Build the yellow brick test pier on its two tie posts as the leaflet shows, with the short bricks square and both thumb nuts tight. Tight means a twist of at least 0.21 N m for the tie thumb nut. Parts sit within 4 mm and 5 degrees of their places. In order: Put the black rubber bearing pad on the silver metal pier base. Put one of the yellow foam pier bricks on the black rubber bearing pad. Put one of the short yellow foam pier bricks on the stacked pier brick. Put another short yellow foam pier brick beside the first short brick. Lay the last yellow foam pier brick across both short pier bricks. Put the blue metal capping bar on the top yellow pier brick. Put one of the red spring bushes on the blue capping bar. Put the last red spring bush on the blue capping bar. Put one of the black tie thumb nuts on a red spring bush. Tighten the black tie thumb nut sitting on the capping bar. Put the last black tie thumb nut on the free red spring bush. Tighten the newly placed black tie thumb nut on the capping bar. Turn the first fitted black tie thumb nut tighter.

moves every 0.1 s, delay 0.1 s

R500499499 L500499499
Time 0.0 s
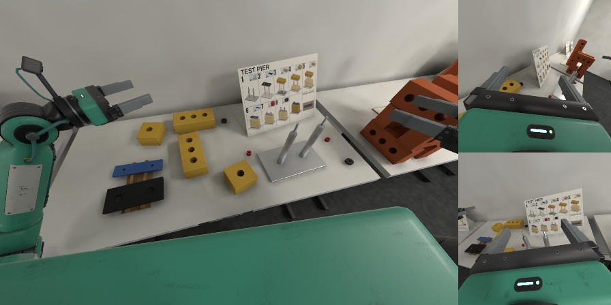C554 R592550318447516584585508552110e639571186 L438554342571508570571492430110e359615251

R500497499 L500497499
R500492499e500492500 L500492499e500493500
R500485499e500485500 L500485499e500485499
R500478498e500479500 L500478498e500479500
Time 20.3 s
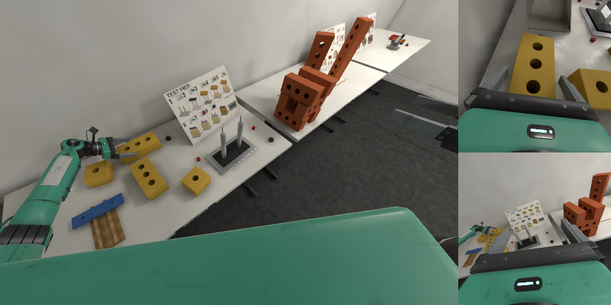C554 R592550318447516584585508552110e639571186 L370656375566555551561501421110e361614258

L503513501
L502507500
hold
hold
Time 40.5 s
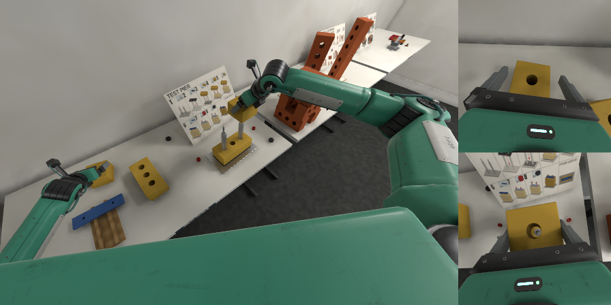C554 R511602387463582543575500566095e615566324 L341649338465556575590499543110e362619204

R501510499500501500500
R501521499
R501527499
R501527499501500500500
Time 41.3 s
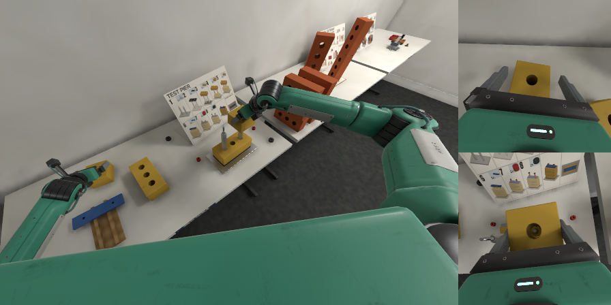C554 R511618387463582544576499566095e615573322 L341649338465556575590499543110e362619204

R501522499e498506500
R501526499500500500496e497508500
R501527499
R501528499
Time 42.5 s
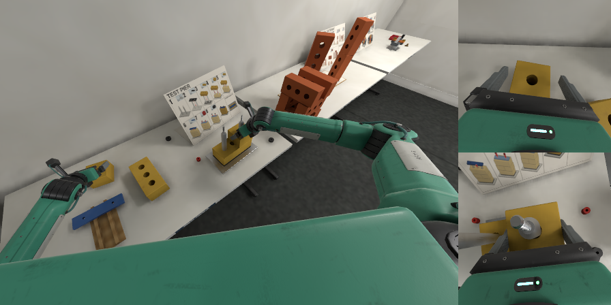C554 R511643387463582544576499566097e613584320 L341648339465556575590499543110e362619204

hold
hold
R500500499500500500512
hold
hold
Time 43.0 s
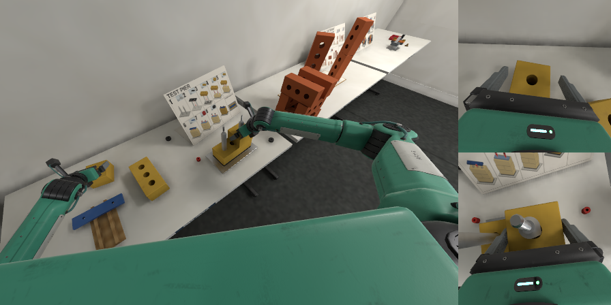C554 R511644386463582543576499566110e613584320 L341648339465556575590499543110e362619204

hold
R504492496
R509481490
R514472485501499500500
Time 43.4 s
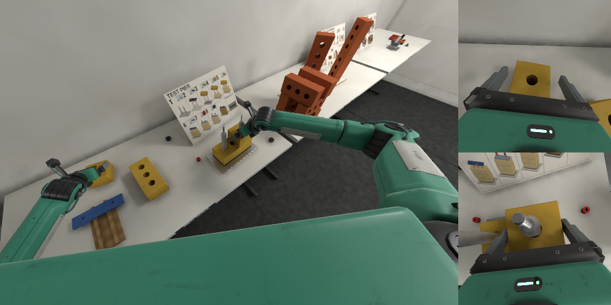C554 R512642385463582543576499565110e613584320 L341649338465556575590499543110e362619204

R517470481502497501500e523482488
R520472477503493503500
R522477473505489506500
R524481472506487508500
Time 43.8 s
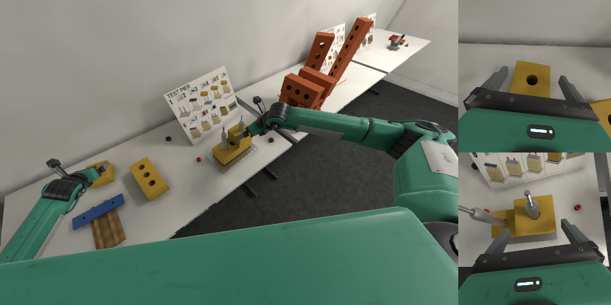C554 R519630377458579544571499571110e624577314 L341649338465556575590499543110e362619204

R525482471506487508500
R524482471505486508500
R523482471505485509500
R522483472505487509500
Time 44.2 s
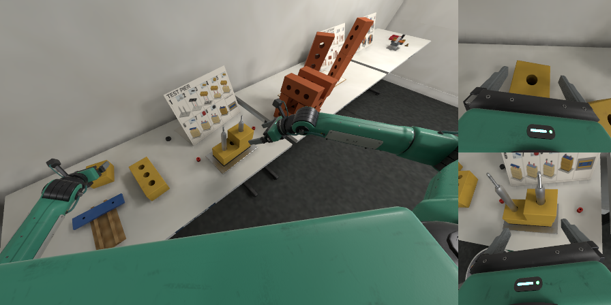C554 R529622365440570540555500583110e639572298 L341649339465556575590499543110e361619204

R521484474504488508500
R517488479502490506500
R512491485501493505500
R506494492501496503500
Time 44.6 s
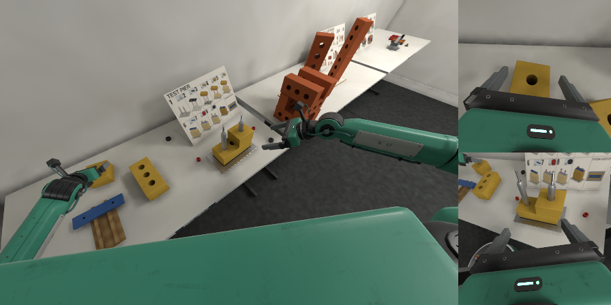C554 R537616355428561532541500591110e649566283 L341649339465556575590499543110e361619204

R502497496
hold
hold
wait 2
L498508501e509512504
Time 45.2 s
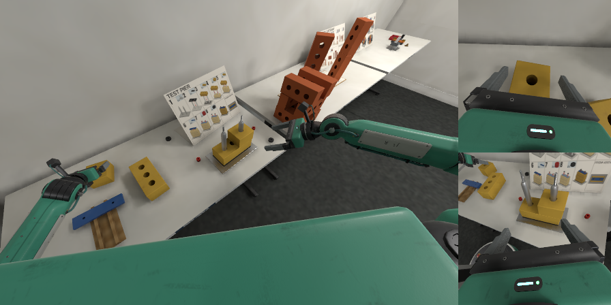C554 R538615354426559531539500592110e650565279 L341649339465556575590500543110e361619204

L495517504499500501500e518521507
L495521505e521523509
L497519505e520521509
L498516503e517518507
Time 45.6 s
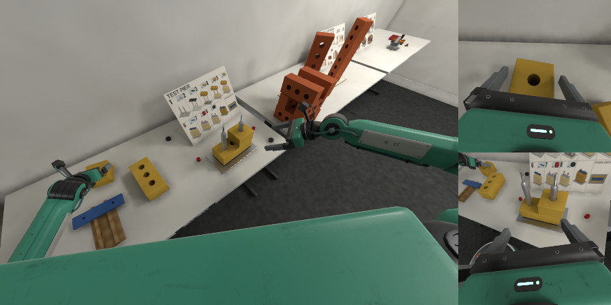C554 R538615354426559531539500592110e650565280 L339655340464556575590501543110e367625206

L499510502e513512506
L499505501e507506504
hold
L500499499
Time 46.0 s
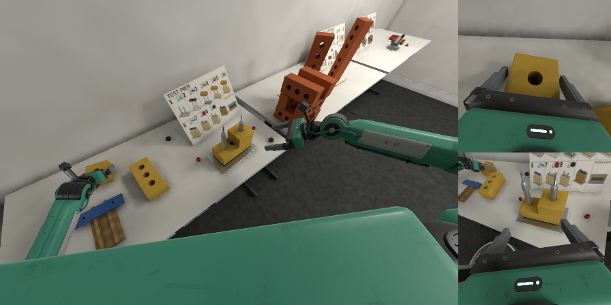C554 R538615354426559531539500592110e650565279 L339660342464556575590501543110e373631209

L500499499500500500477
L500499499
hold
hold
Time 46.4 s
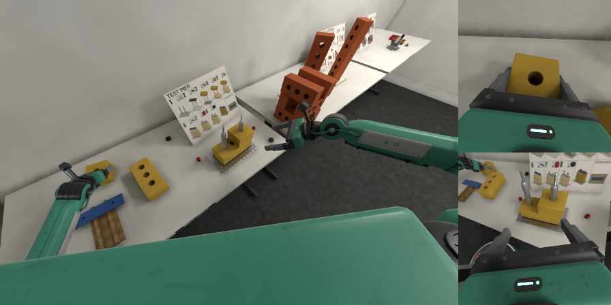C554 R538615354426559531539500592110e650565280 L339660342464556575590501543091e373631209

L500496499
L502482499
L507468501501501500500
R501499499 L523465504500505500500
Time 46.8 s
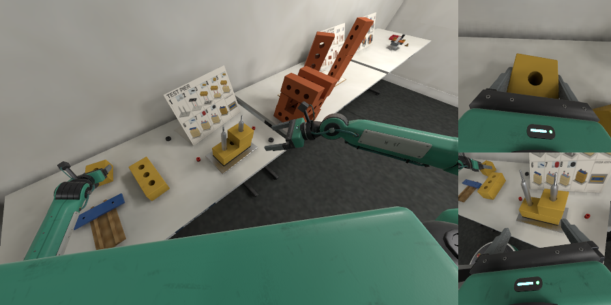C554 R538615354426559531539500592110e651565279 L339657342464556575590501543088e372630208

L539469506500508500500e490493503
L547471508500510500500
L549473508500511500500
L549473508500511500500
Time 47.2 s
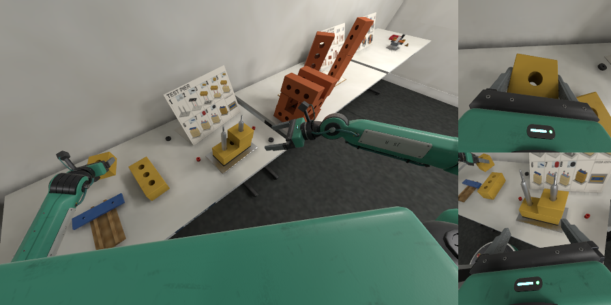C554 R538615354426559531539500592110e650564279 L353643344472556578594501533087e368627209

L549473508500511500500
L549474508500511499500e494497517
L550475508500511499500e494497520
L551475507500512500500
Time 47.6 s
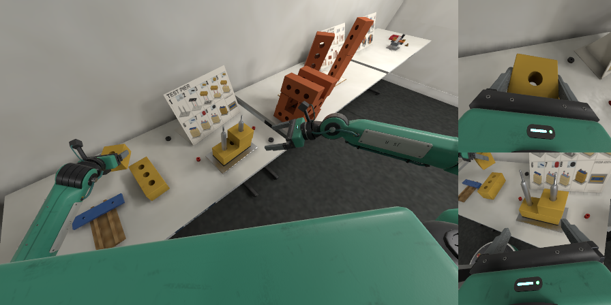C554 R538615354426559531539500592110e650564279 L374632348485556581598501518087e366626215

L551476506500513500500
L551477506501513500500
L552478505500514499500
L552479504500514499500
